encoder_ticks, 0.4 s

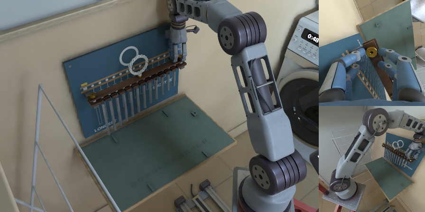R joints 53 35 72 0 73 -167, 648 -519 355, 0 -1 -100, -40 91 -1, 28, tips 19 -22 147, 18 22 147, -18 22 146, -18 -22 146. Torso joints 459. Base. Camera 505 582 1165, 14 -69 -71, -98 -19 -1
2652,2448,2867,2047,2873,149,28,19,-22,147,18,22,147,-18,22,146,-18,-22,146,459,0,0,2048

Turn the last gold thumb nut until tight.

2651,2449,2866,2047,2873,167,23,19,-18,147,18,19,147,-18,19,146,-18,-19,146,459,0,0,2048
